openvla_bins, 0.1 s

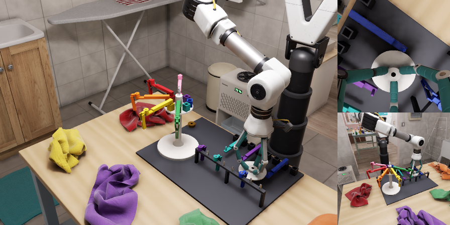R 265 175 1130, 1 84 54, -69 40 -60, 21, tips 0 -18 198, 15 9 198, -14 8 198. Base. Camera 803, 0 -84 -54

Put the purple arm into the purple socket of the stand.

128 130 129 128 128 128 10 128 128 128 128 128 128 128 128 128 128 128 128
